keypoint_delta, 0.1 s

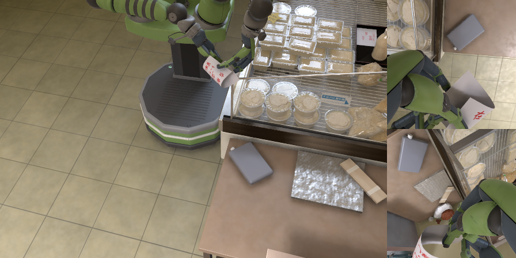R 30 1056 1115, 46 14 -88, 51 77 39, 0, tips 13 37 145, 16 48 145, 6 35 67. L 52 1043 1088, -79 53 -31, -50 -85 -19, 25, tips 16 -10 146, 15 -66 144, 6 -34 80. Camera 2183, -5 79 62, 100 6 0

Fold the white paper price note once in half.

R499499499501499501503497501t503516498i502481491m501500499 L498497499504507502496494499t499496500i500505500m500501500
